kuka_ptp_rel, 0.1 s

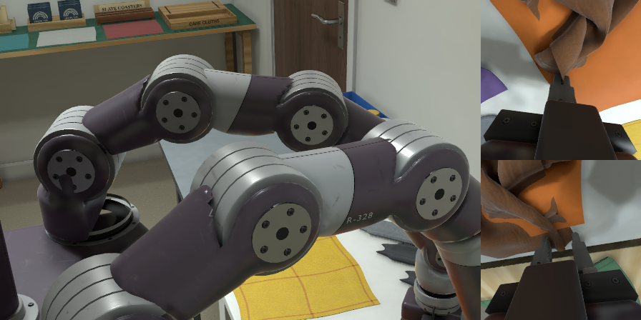R joints -9 59 23 74 0 25 -80, 500 -121 14, 0 0 -100, 100 -2 0, 36. L joints -18 63 23 59 0 35 -113, 526 37 21, 0 0 -100, -75 66 -1, 2. Torso joints 773. Base. Camera 58 -655 766, 23 87 -43, 96 -28 -5

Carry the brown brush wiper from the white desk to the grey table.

R: PTP_REL {A1 -0.04, A2 -0.09, A3 0.08, A4 0.12, A5 0.01, A6 -0.10, A7 0.02}
R: GRIP(29.2)
L: GRIP(2.3)
